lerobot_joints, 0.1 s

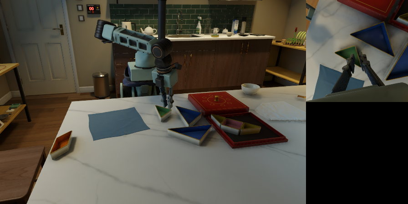R joints 48 74 81 95 122 -83 -89, 495 29 81, -23 17 -96, 75 66 -6, 17. Torso joints 276. Base. Camera 1358 -216 477, -90 18 -40, 20 98 0
{"j1.pos": 48.1, "j2.pos": 73.5, "j3.pos": 81.4, "j4.pos": 94.7, "j5.pos": 122.1, "j6.pos": -83.4, "j7.pos": -89.4, "grip.pos": 12, "t1.pos": 276.5, "forward.pos": 0.0, "left.pos": 0.0, "turn_left.pos": 0.0}

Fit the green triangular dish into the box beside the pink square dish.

{"j1.pos": 47.9, "j2.pos": 73.6, "j3.pos": 80.9, "j4.pos": 95.7, "j5.pos": 121.0, "j6.pos": -83.4, "j7.pos": -90.7, "grip.pos": 12, "t1.pos": 276.5, "forward.pos": -0.1, "left.pos": 0.0, "turn_left.pos": 0.0}
